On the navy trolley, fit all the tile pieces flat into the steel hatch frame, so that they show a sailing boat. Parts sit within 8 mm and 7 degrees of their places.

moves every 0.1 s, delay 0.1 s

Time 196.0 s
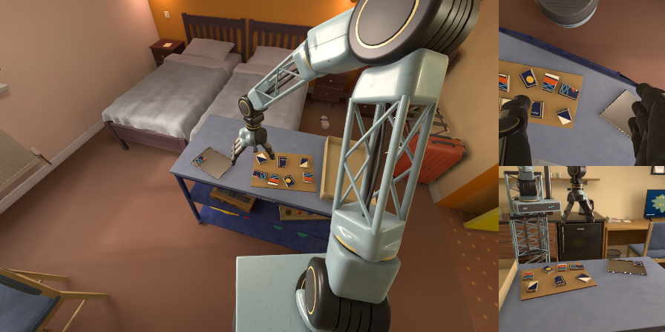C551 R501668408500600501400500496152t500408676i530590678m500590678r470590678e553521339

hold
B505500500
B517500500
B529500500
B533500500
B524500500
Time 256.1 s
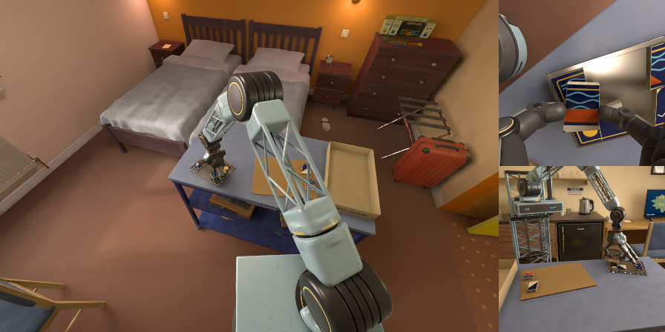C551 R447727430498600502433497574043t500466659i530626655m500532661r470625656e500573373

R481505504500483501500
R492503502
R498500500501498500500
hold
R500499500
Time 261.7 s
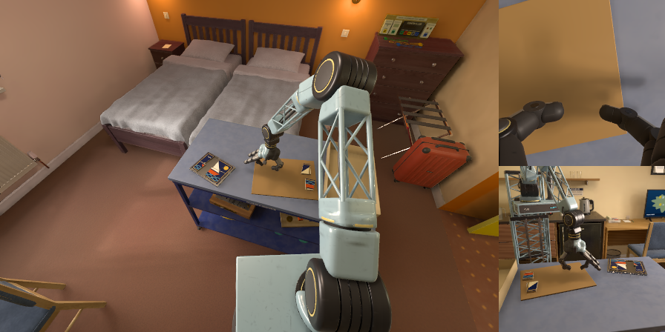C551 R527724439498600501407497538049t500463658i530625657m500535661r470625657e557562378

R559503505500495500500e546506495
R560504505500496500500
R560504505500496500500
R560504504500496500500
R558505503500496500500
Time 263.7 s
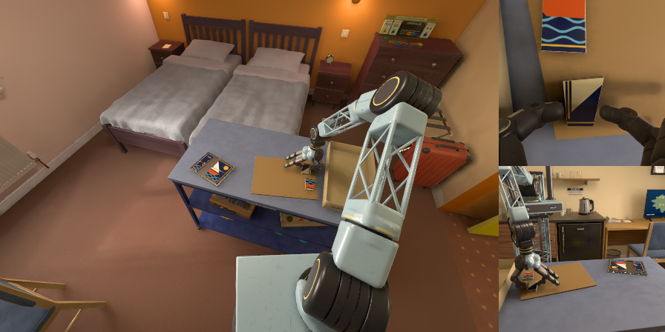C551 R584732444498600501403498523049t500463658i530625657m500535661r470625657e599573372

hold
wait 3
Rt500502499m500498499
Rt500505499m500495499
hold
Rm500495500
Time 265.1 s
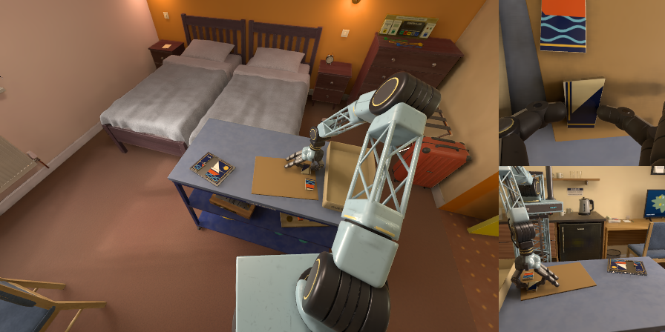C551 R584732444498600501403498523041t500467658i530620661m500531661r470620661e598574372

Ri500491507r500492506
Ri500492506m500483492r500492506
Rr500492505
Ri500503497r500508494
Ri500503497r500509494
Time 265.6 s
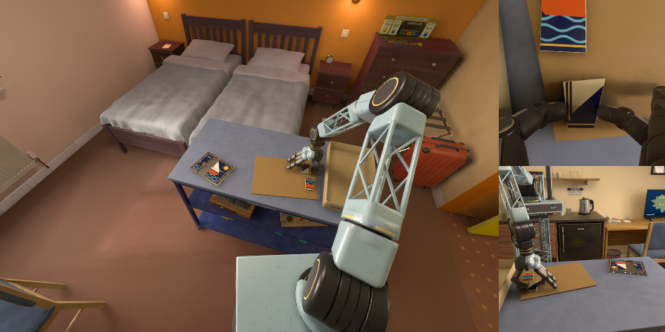C551 R585732444498600501403498523041t500467658i530610669m500531661r470610668e598573372

Rr500509494
Rr500506495
Ri500504497
Ri500504497
Rr500503497
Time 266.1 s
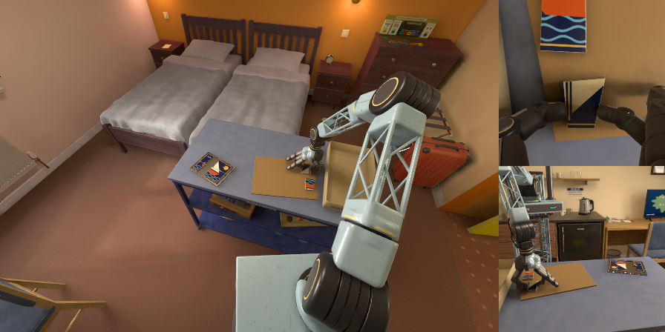C551 R585732444498600501403498523041t500467658i530608671m500531661r470621660e598573372

hold
hold
hold
R500499500i500507495r500503497
R500497500
R500494500
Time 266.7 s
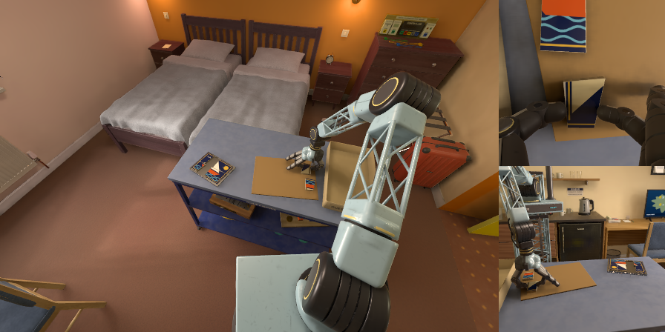C551 R585732444498600501403498523041t500467658i530607671m500531661r470624657e598573372

R500491500i500506495
R500489500i500506495
R499489500i500506495
R491491501
R481494502500501500500
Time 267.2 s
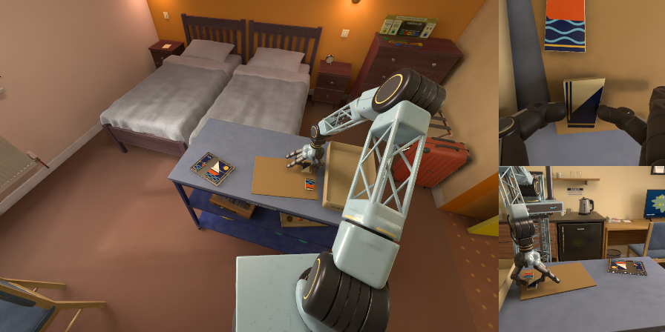C551 R584728444498600501403498523041t500467659i530610668m500531661r470626655e598570370

R465495503499503500500
R452495504499504499500
R441495506500505499500
R436496506500505500500
R435496506500505500500
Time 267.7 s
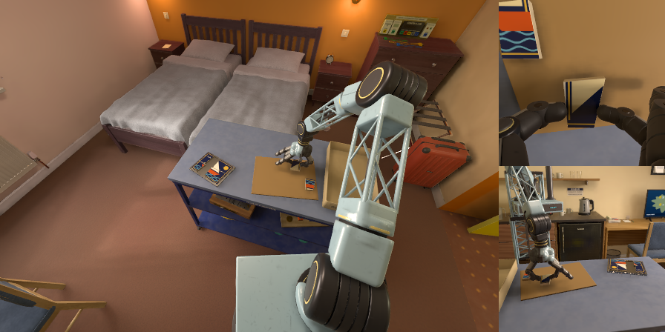C551 R564725446498600500404498529041t500467659i530611668m500531661r470626655e585567374

R435496507500505500500
R434497507500505500500e459502510
R435498506500505500500
R436498506500505500500
R435499506500505500500
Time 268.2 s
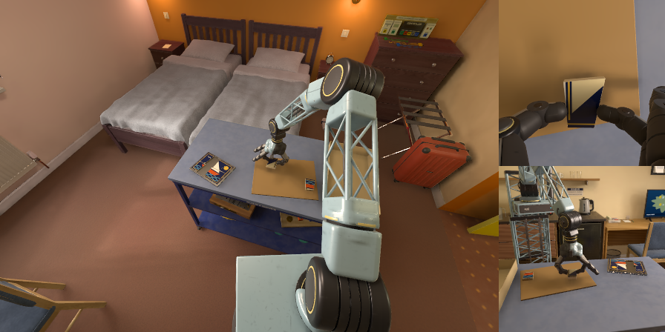C551 R530724449498600500407498538041t500467659i530611668m500531661r470626655e562567380

R434500506501505501500
R435501507501505501500
R435502507500505500500
R435503506500505500500
R435504506501505500500
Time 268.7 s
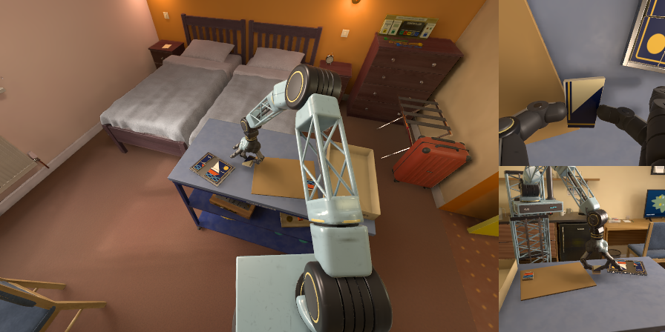C551 R495724452498600501412498547041t500467659i530611668m500531661r470626655e538573383

R435503507501505500500
R434504506500504500500
R435505506500505501500e462526500
R440506506501505501500e464527499
R447505505501504500500e466527498
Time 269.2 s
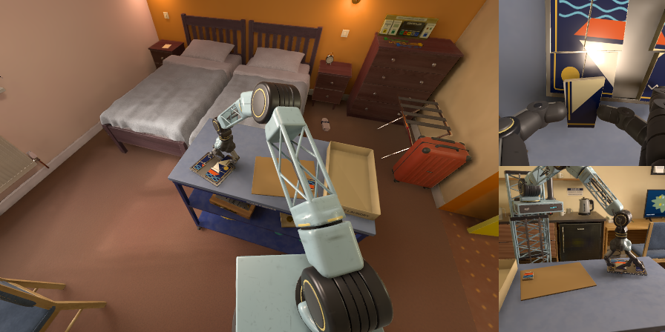C551 R460726455498600500416499555041t500467659i530611668m500531661r470626655e515585383

R460505504501503500500e474521497
R474504503
R489502502
hold
hold
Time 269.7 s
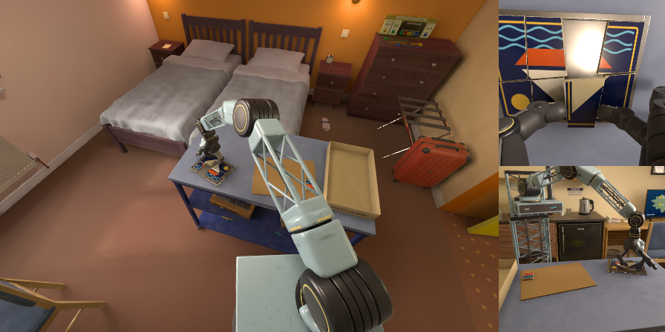C551 R441729457499600501419498559041t500467659i530611668m500531661r470626655e502595382

hold
hold
hold
R500500500500501500500
R500502500
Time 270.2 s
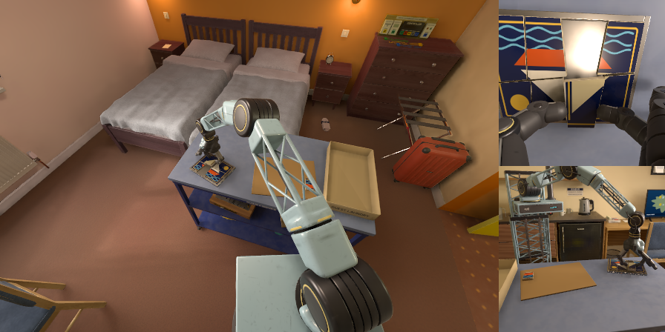C551 R441729457498600501419498559041t500467659i530611668m500531661r470626655e503595382

R500504500500500499500
R500504500
R500503500
R500502500
R500502499
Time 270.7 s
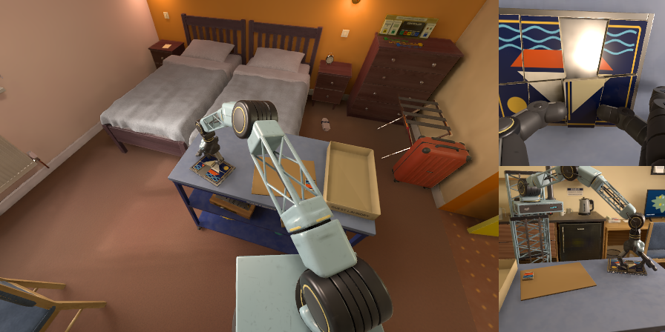C551 R441731457499600501419499559041t500467659i530611668m500531661r470626655e502596382

R500502499
R501502500
R501502501
hold
R500502500
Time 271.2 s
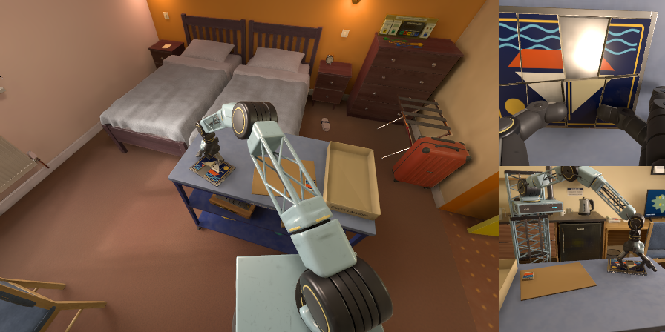C551 R441732457499600501419499559041t500467659i530611668m500531661r470626655e502597382

R500502500
hold
R500500500
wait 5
Rt500506498i500504497m500490496
R501499500t500501500i500501500m500499500
Rt500499500m500501500
hold
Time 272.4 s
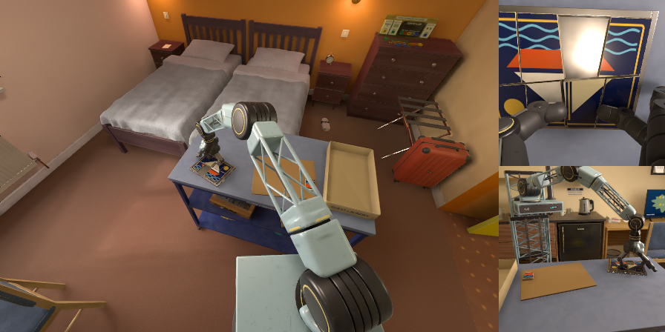C551 R441732457499600501419499559041t500467659i530611669m500531661r470626655e501598383

Rt500498500i500499500m500502500
Rt500495500i500506495m500504501r500499501
Rt500496500i500510492m500503500
Ri500512491
Rt500499500r500499501
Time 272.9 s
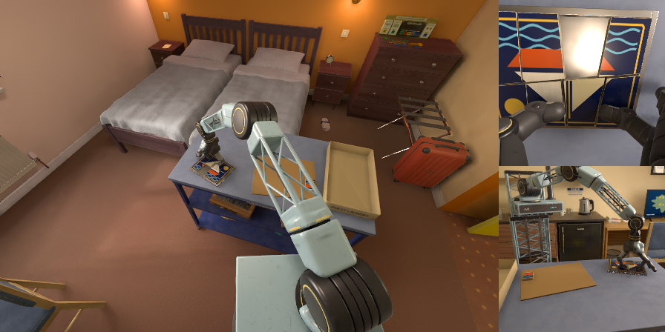C551 R441732457499600501419499559047t500464659i530614665m500534661r470626656e502598383

R500499500i500505496
R500497500i500502498
R500494500i500502498
R504493499500501500500
R511494497500502500500
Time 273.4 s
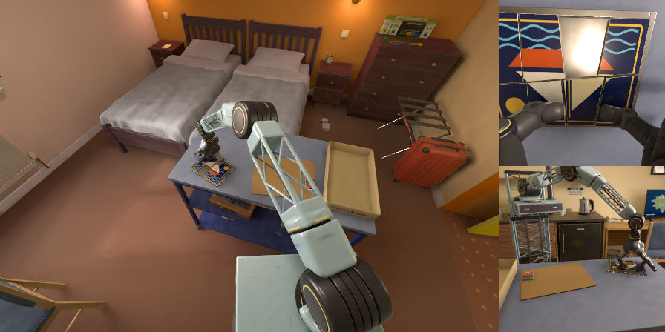C551 R441731457499600501419498559049t500463659i530624658m500535661r470625656e502596382

R523495494500504500500
R536494491500507500500
R547494488500510500500
R555494486499511500500
R558494485499511500500
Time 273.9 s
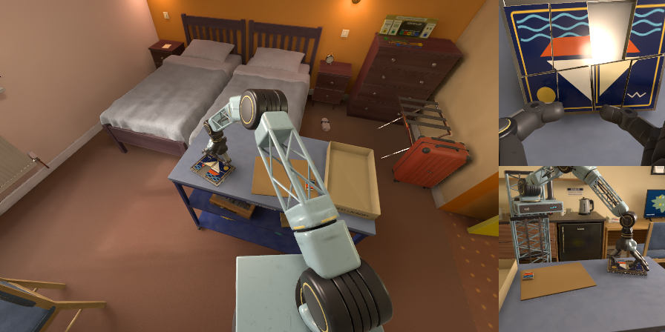C551 R458728453499600502427498568049t500463659i530624657m500535661r470625656e513582382

R559494486499511500500
R559495485499512500500
R559496485499512500500
R559496486499511499500
R559496486499511499500
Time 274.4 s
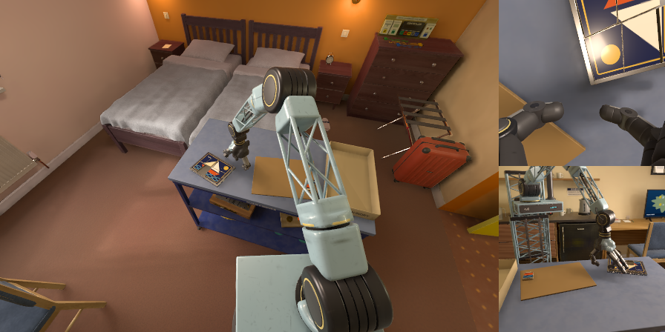C551 R487726446499600502442498581049t500463659i530624657m500535661r470625656e525570380

R559498486499512500500
R558498485499512500500
R559499485499511500500
R558500485499511499500
R558501486499511499500
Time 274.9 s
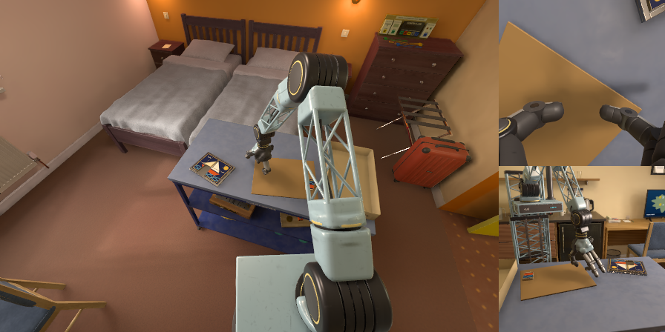C551 R518725439499600501460499592049t500463659i530624657m500535661r470625656e541561377

R558501486500511500500e535492495
R559502485500512500500
R559502486499512500500
R558503486499511500500
R558504486500511500500
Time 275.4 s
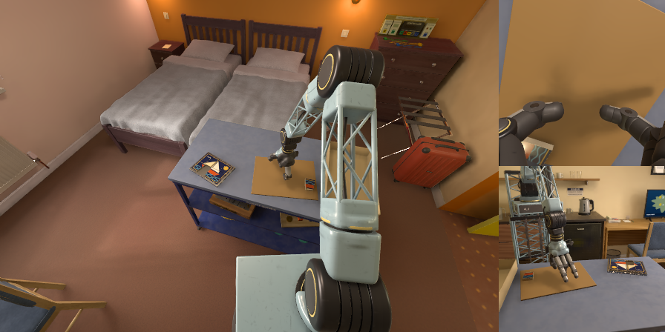C551 R549726431500600501480499598049t500463659i530624657m500535661r470625656e559557374

R559504485500512500500
R559505485499512500500
R557505486499511500500
R553505487500510499500
R544505489500508499500
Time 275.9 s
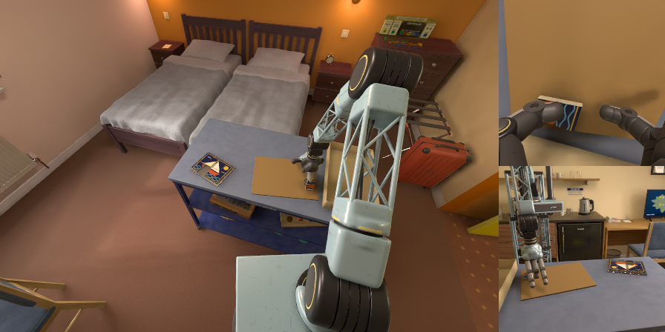C551 R580728424499600500501500600049t500463659i530624657m500535661r470625656e578557370

R530505492500506500500
R518503496500504500500
R508501498
hold
hold
